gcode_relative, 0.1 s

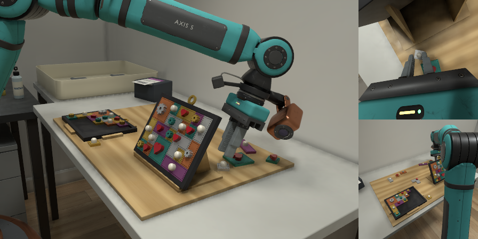R 534 -568 58, -33 17 -93, 45 89 0, 21. Camera -31 -959 354, 68 66 -32, 70 -71 3

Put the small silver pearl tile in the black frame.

G91 G1 X0.0 Y0.1 Z-5.6 A0.0 B0.0 C0.0 S27.6
